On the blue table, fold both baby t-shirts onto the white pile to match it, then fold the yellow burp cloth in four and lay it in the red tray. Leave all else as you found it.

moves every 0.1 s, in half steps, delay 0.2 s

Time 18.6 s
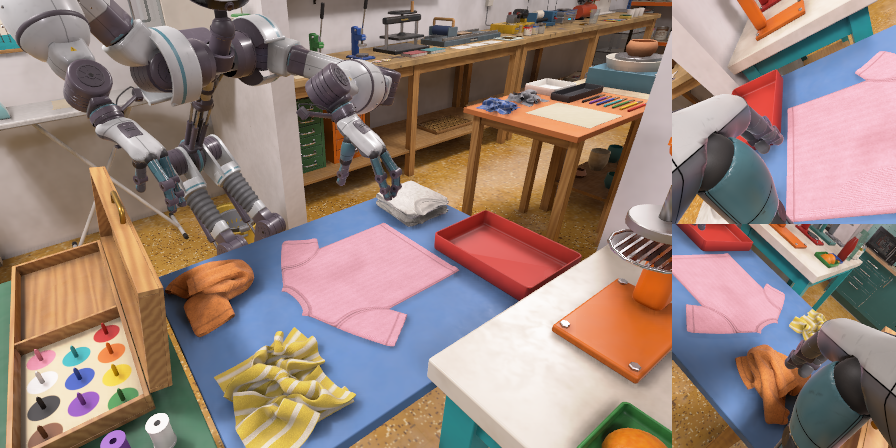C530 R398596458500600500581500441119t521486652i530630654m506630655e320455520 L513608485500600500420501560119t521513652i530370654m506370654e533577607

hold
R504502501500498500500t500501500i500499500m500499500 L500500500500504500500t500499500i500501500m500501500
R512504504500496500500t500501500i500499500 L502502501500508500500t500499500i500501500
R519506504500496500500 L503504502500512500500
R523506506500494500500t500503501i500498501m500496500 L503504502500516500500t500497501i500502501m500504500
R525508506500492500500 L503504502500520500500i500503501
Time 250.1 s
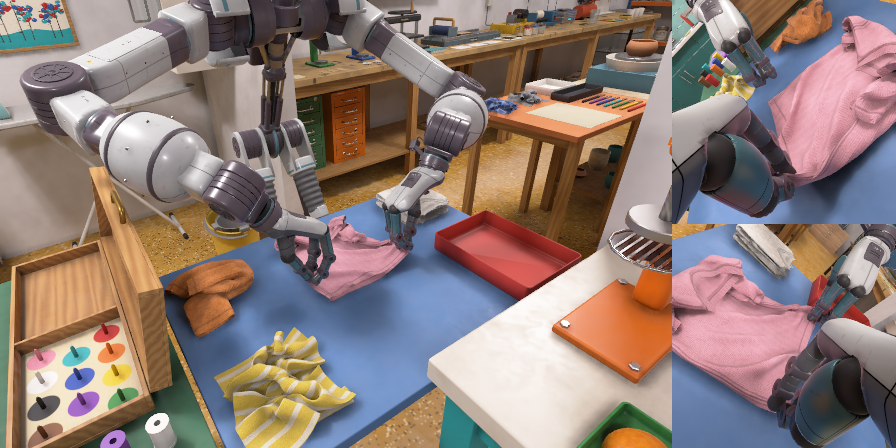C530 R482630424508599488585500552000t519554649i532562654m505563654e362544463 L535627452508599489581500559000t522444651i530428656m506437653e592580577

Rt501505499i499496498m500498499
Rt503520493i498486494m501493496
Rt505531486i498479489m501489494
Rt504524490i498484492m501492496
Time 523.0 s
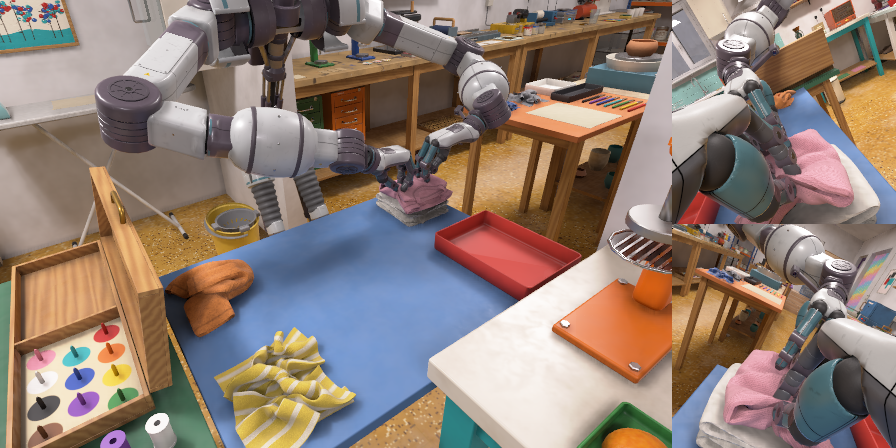C530 R538622509524592531580463547000t523554651i528572655m506566652e398551454 L559620523462592489574538555000t524448651i536431654m506433653e611565650

hold
hold
hold
L500502500
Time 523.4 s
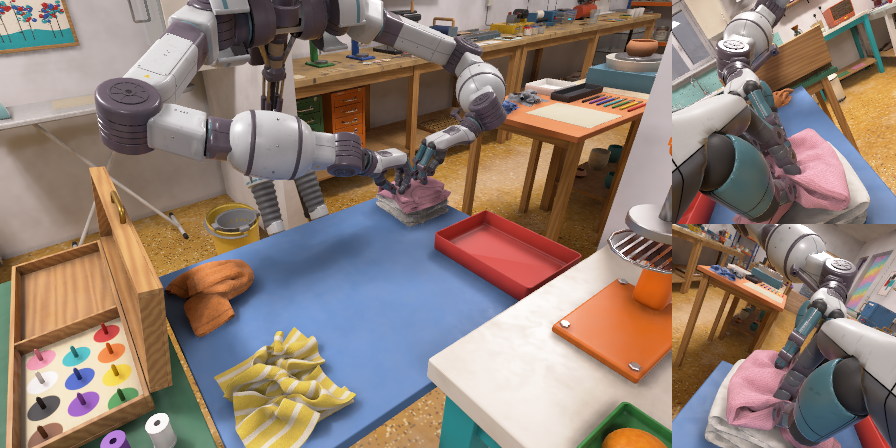C530 R537625510526592529579463548000t523554651i528572655m506566652e398552454 L557622524463592487575538555000t524448651i536431654m506433653e611565652

R500502500498500499500 L500502500498500499500
R500504503495500497500 L500504503495500497500
R502508504492500494500e504490498 L499506504493500493500
R502510504490500493500 L499510504491500491500
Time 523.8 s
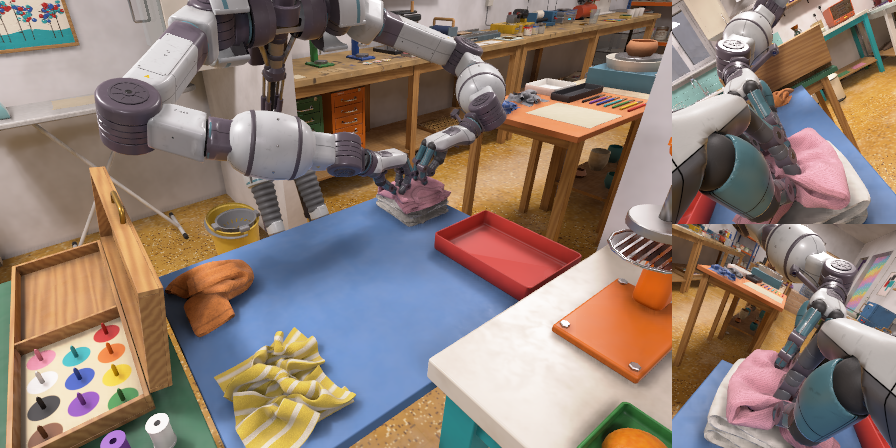C530 R537625510526592529579463548000t523554651i528572655m506566652e398552454 L558622524463592487575538555000t524448651i536431654m506433653e610565652

R502510504489500495500 L502510504490500493500
hold
hold
hold
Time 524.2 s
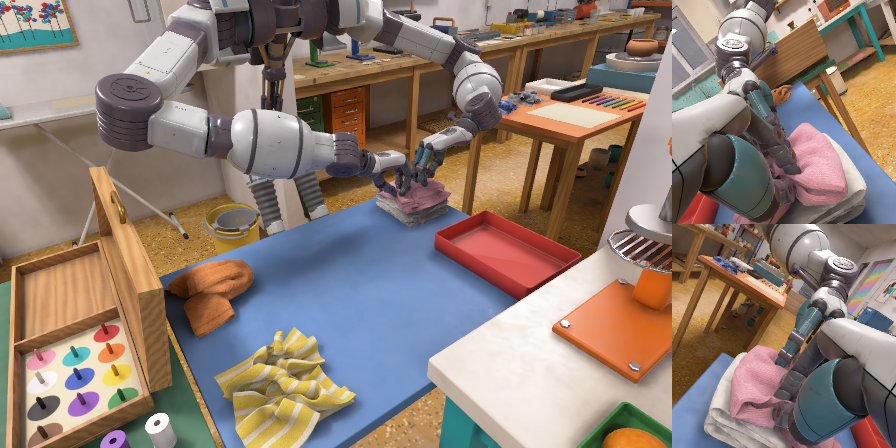C530 R537627511530593522578463551000t523554651i528572655m506566652e399550454 L558624525468593481577537552000t524448651i536431654m506433653e610565655

hold
R497502498498498499500t503527487 L502502504500500497500t502471487
R493502495497498500500t501519492i501480492m501495498 L504502508501500496500t501479491i493517493m500506497
R492502494496500502500t499501499i501493497m500503500 L505502511t499497499i494506498m500498500
R492500494496500502500t498492502i501498499m500505502 L504502508502500497500t498506502i496501500m500496501
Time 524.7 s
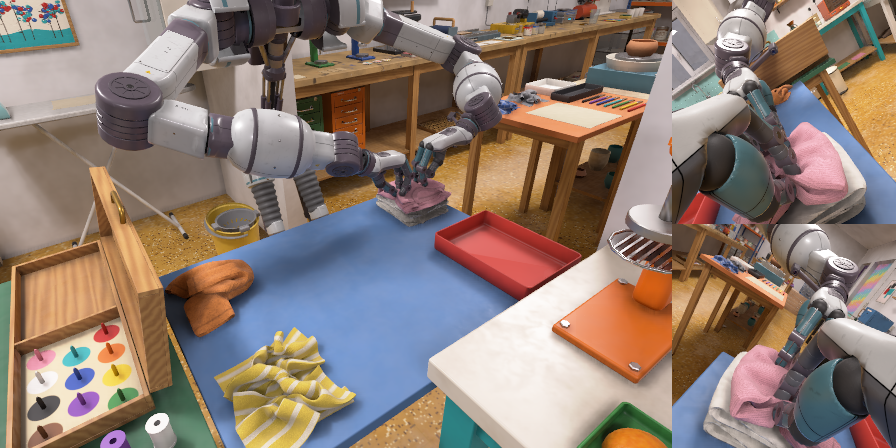C530 R537627511530593522577463552000t523554651i528572655m506566652e398549454 L558624525469593480577537552000t524448651i536430654m506433653e610564655

R493500495496500502500t498487503i500503500m500509502 L505502506502500497500t499512502i497496500m501493501
R493500495498500503500t498490503i500501500m500506502 L507500505501500496500t500509502i498498500m500496501
R495500497498500503500t499490501i500506500m500508501 L507500505501500496500t500509501i498495500m500495501
R495500497497500505500t500498500i500501500m500503501 L505500503502500497500t500502500i499498500m500499500
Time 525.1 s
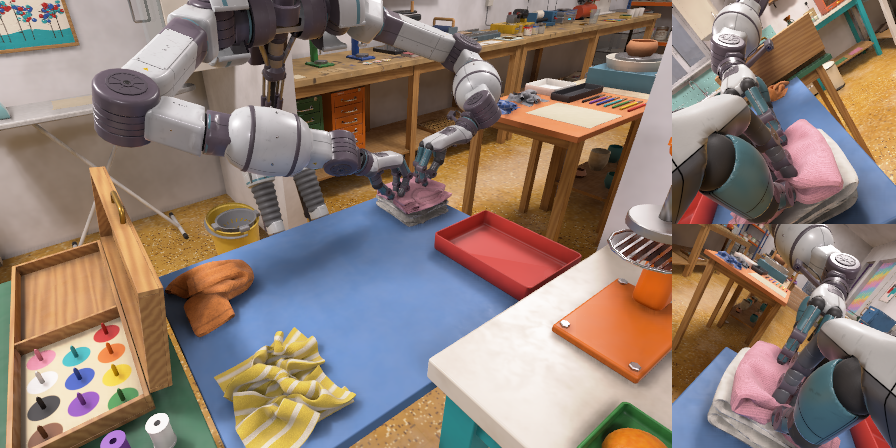C530 R535627510529594520577465553001t522549652i530571654m506570654e398547453 L559624527471594481578534552001t521451652i531430655m506430654e610563656

R495500497t500497499i500504500m500506500 L505500503502500497500t500503500i499495500m500496500
R495500497498500503500t501500500i500501500m500503500 L505500503502500497500t500499499i500498499m500499499
R495502497498500503500t500497500i500504500m500503499 L505500503503500495500t500503500i500495500m500495500
R497498498497500505500t500499500i500501500m500499500 L503498502t500501500i500497500m500498500
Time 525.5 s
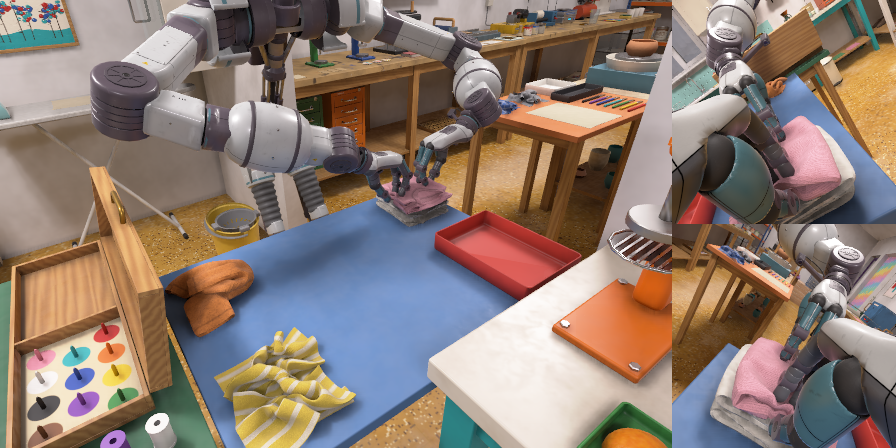C530 R534627509527595517578468553017t521540653i530576655m506578655e398544453 L560624527474595482579532553015t521460654i529424655m506425655e611562657

R497500498t500496500i500504500m500502500e511476495 L503498502502500497500t500504500i500494500m500494500
R497500498498500503500t500499500i500501500m500500499e511478495 L506500502502500497500t500502500i501499500m500497500
R497500498498500503500t500495500i500504500m500504499e508484496 L504500501502500497500t500505500i501498500m500494500
R496500499497500505500t500499500i500501500m500501500e507488497 L502500501502500497500t501503500i501501500m500499500e505492496
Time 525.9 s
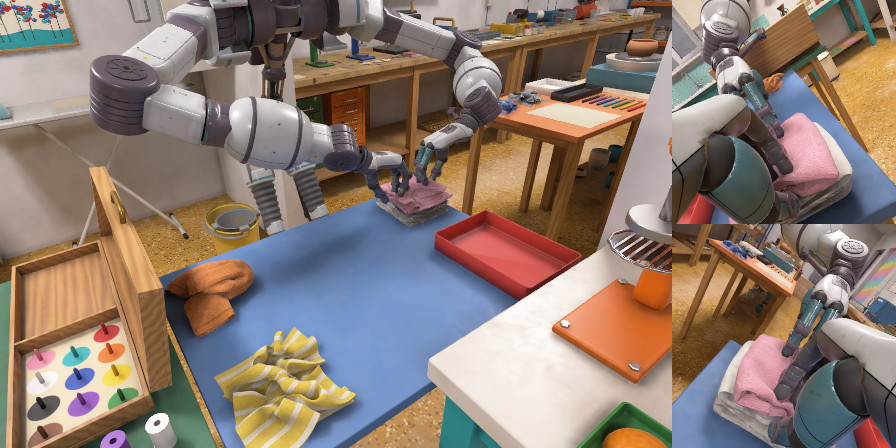C530 R533627508524596516579471554022t521537653i530579655m506581655e400540452 L561624528477596484580528553022t521462653i529419655m506420655e611561657

R497498498497500505500t500496500i500504500m500504500e507486497 L502498501503500495500t501505500i500497500m500497500
Rt500499500i500501500m500502500e507484497 Lt500502500i500499500m500501500
R500500500498500503500t500495500i500504500m500504500 L502500501502500497500t500504500i500495500m500497500
R500500500498500503500t500493500i500507500m500505500 L502498501502500497500t500507500i500494500m500494500
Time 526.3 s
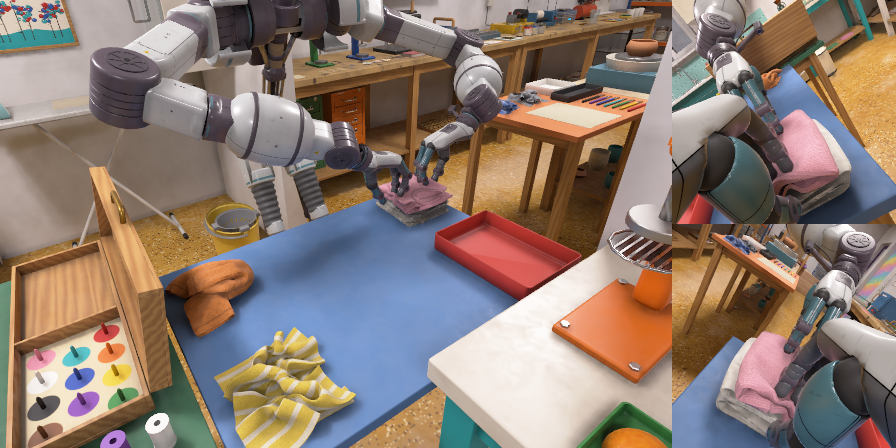C530 R532627507521597514580475554028t521534653i530582655m506584654e401537451 L562624529479597486580525554029t521466653i530417655m506416655e612559656

L502498501
hold
Lm500499500
hold
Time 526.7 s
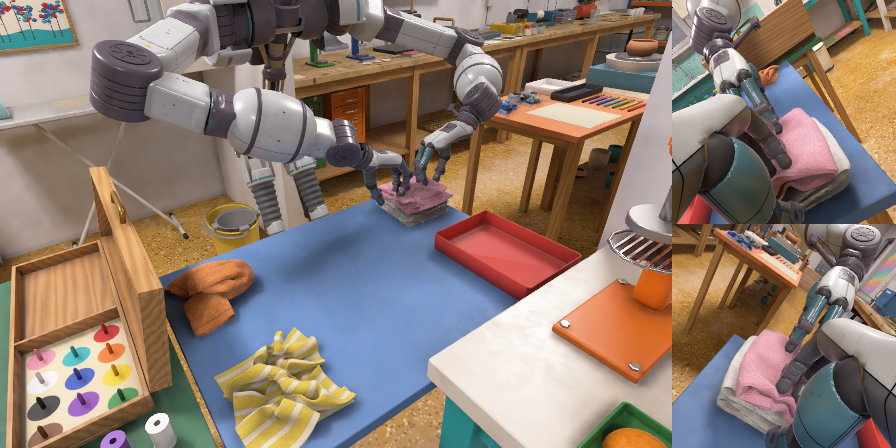C530 R532627507520597512580477555041t521527653i530589655m506589654e403535451 L563624529481597487581523554042t521473653i530411655m506410655e612559656

R500498500
R500486500500500503500 L503488502
R498474499 L505476503
R496464499 L505464503
R492460497499502502500 L505460503
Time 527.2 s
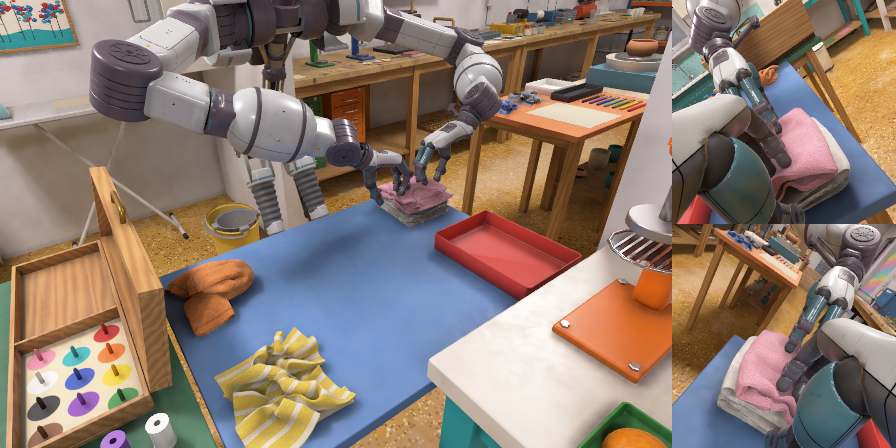C530 R532626507519597513581477555043t521526653i530590655m506590654e403534451 L563623529481597487581523554044t521474653i530410655m506409655e612558656

R492456494498506503500 L503458502503498500500
R489456492497510508500e497442498 L500460500504496498500
R484456488496512509500e496434499 L500460497504492498500
R480456483495514511500 L501460498504490498500
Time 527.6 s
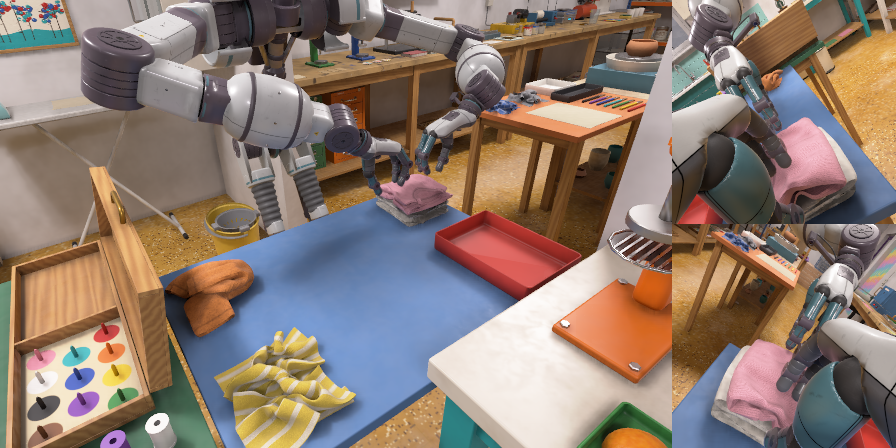C530 R530618506518598511582479553043t521526653i530591655m506590654e400528450 L564615530482598488581522555044t521474653i530410655m506409655e613555658

R473458479495514514500 L500460500505490496500
R468458475495514514500 L497462500505492496500
R465462470495512511500 L498468499502492497500
R464468467495512511500e464464509 L498474499504492498500
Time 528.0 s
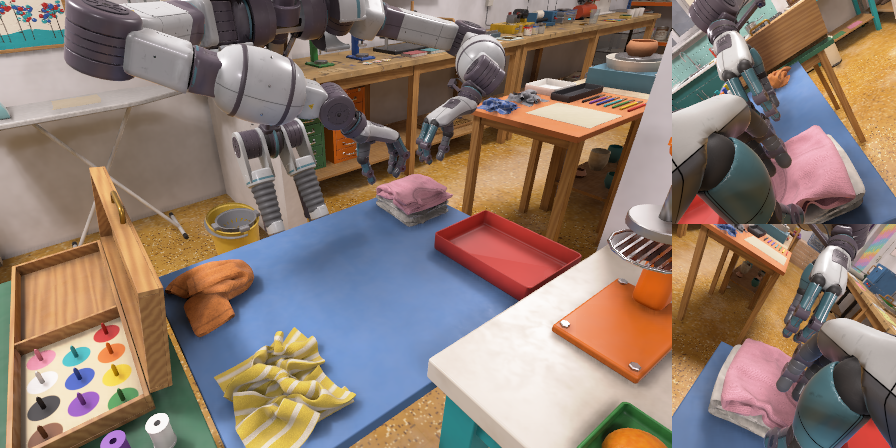C530 R527610503512599507588486546043t521526653i530591655m506590654e398515451 L564608530484598490578519560044t521474653i530410655m506409655e614551658

R465474470495512511500e464468509 L498478499504492498500
R466476469496510509500e466474510 L500482497502492497500
R471482472497508508500e467482509 L498488499501494498500
R475488477498506506500e473488508 L498492499503496500500
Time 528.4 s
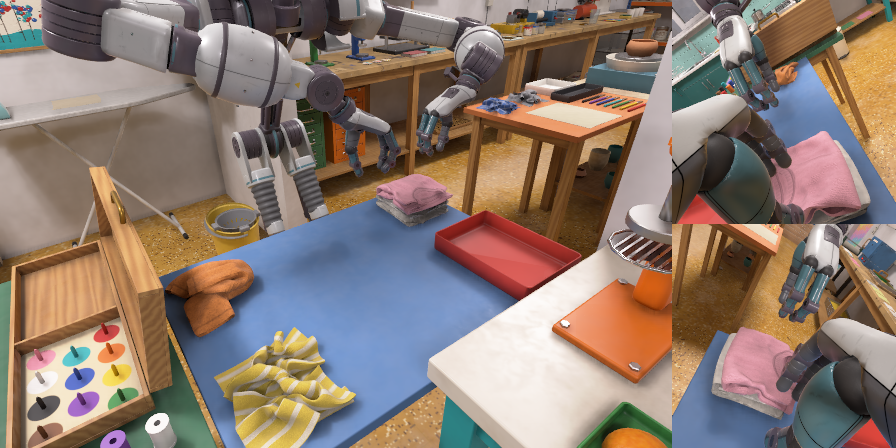C530 R518601496504600502593496537043t521526653i530591655m506590654e390508453 L564601530487599492574515566044t521474653i530410655m506409655e614548659

R488492486498504503500
L500500500
R500502500
hold
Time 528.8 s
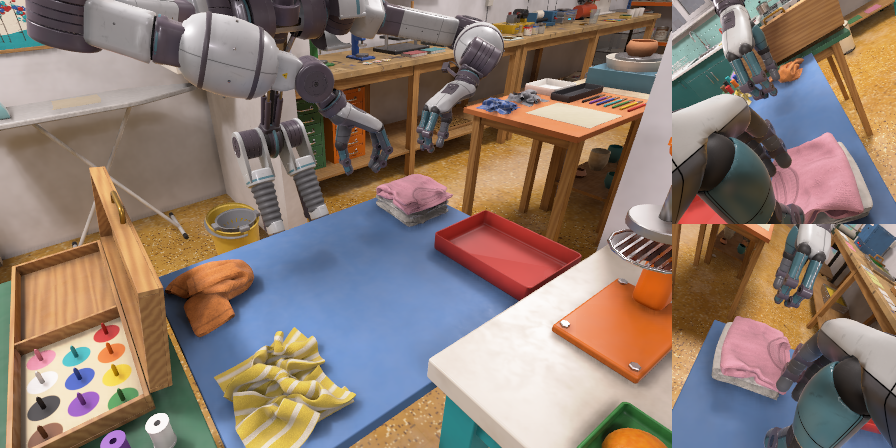C530 R513598491500600500595500532043t521526653i530591655m506590654e384505454 L564599529488599493572513568044t521474653i530410655m506409655e614547658

R498500499
R489498492499506502500
R477496484499512502500
R469494478499516502500
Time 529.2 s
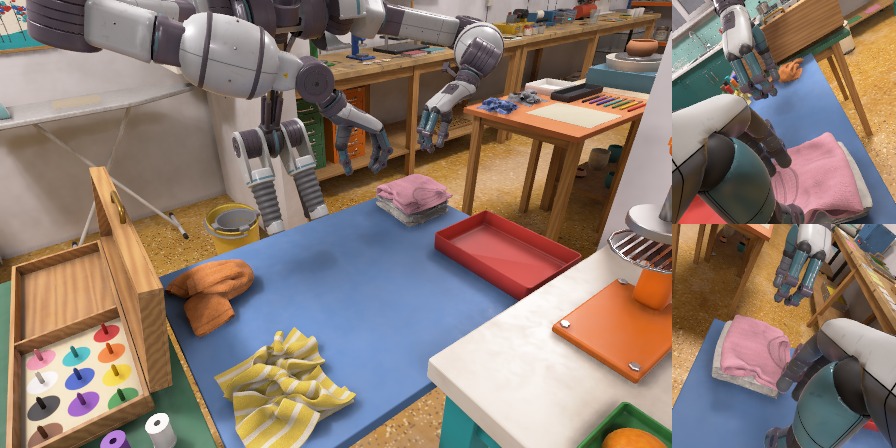C530 R513598491500600500595500532043t521526653i530591655m506590654e384505454 L564599529488599493572513568044t521474653i530410655m506409655e614547658

R464494475497518500500
R459496471497520500500
R456496469498522503500e447502519
R451496465498524503500e442500523
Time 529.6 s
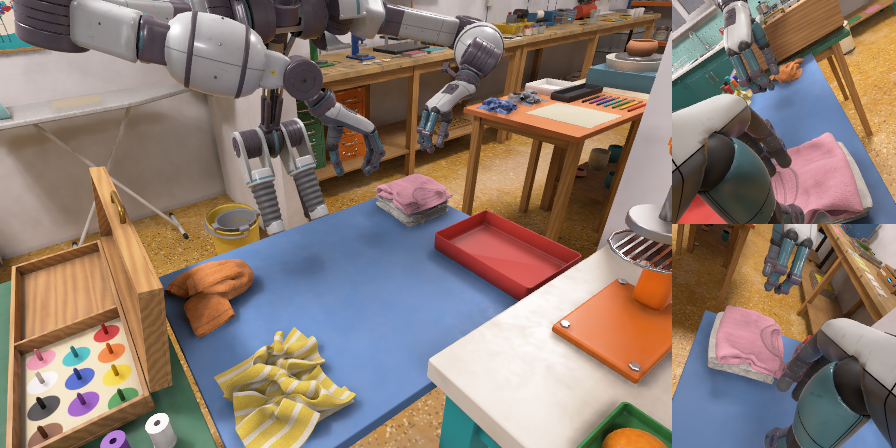C530 R506597486499600499598501522043t521526653i530591655m506590654e376505457 L564599529488599493572514568044t521474653i530410655m506409655e614547658

R449496464496526502500e440506526
R444498461496528502500e438512529
R444498458495528504500e438512529
R441498458495530504500e438514532
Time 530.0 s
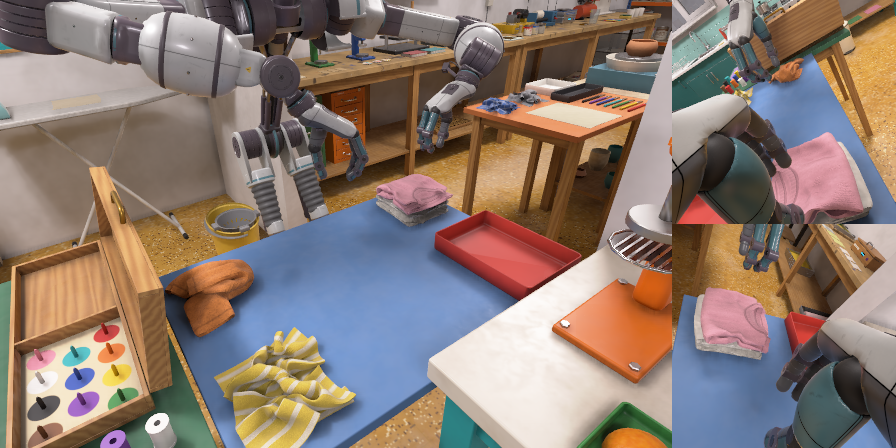C530 R496597479497600498600503504043t521526653i530591655m506590654e363506462 L564599529488599493572514568044t521474653i530410655m506409655e614548658

R441496456495532504500e441514535
R439500455495532504500e440520536
R437500453496532502500e443520538
R437500453496532502500e446516538
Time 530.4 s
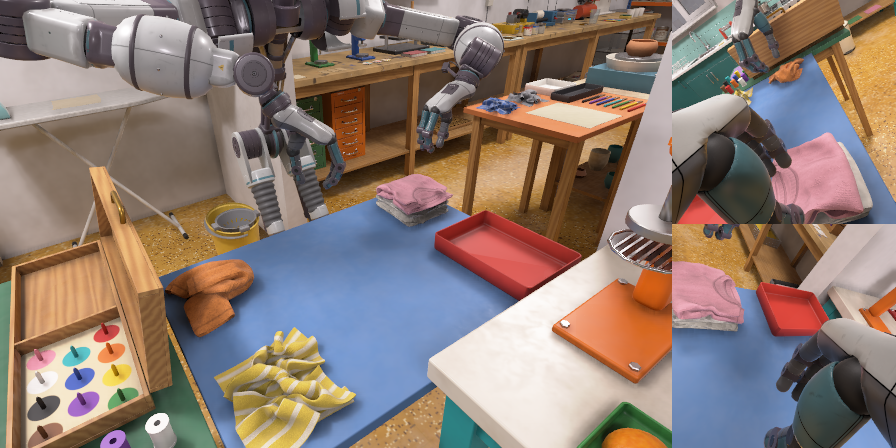C530 R483596469494600496598505481043t521526653i530591655m506590654e349509469 L564599529488599493572514568044t521474653i530410655m506409655e614548658

R436500452495534504500
R437502453495534504500
R437504453493534503500
R437508453493534503500
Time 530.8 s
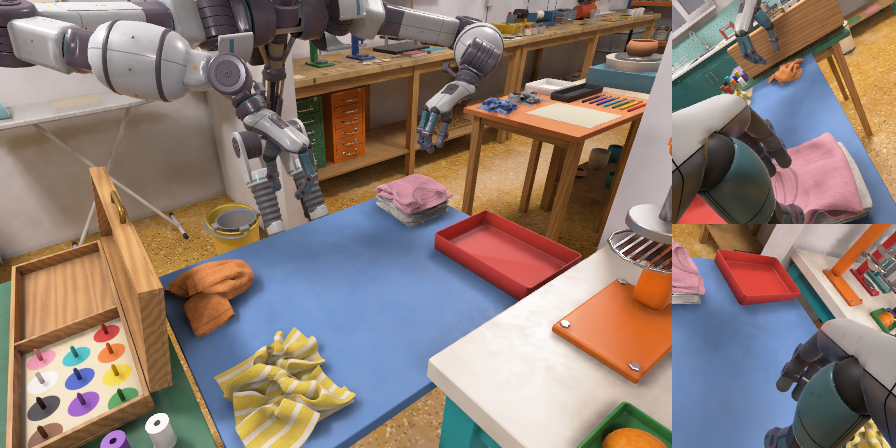C530 R470596459492600495591505458043t521526653i530591655m506590654e337514477 L564599529488599493572514568044t521474653i530410655m506409655e615548658

R440512453493532503500
R442518454492532501500
R443520455492532501500
R444522458493530503500
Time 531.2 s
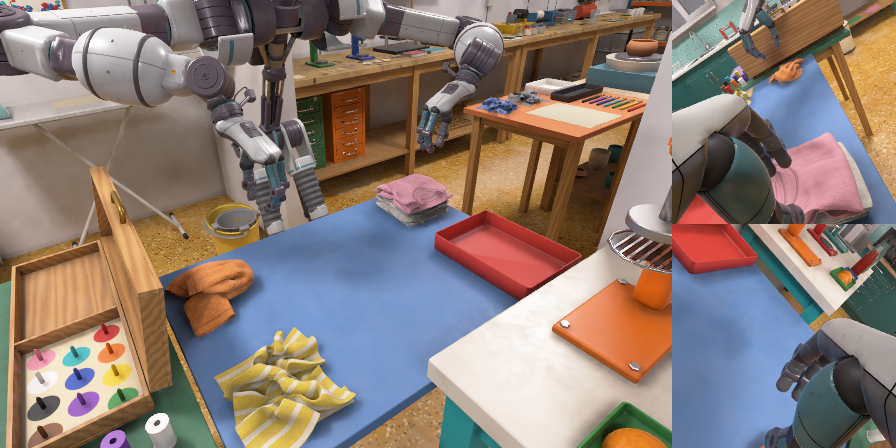C530 R456597449489599493577504437043t521526653i530591655m506590654e328518485 L564598530488599493572514568044t521474653i530410655m506409655e615548658

R447524460493530503500
R451524463493528503500
R455524463493526503500
R457522464493524503500
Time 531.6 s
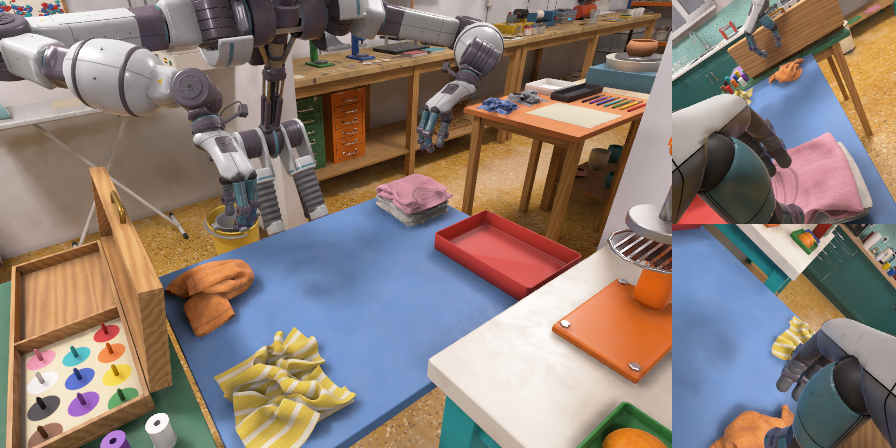C530 R444602440487599491561501420043t521526653i530591655m506590654e324522490 L564599530488599493572514568044t521474653i530410655m506409655e615548658

R459522468494524501500
R464522472494522501500
R467520474496518502500
R472518478496516502500
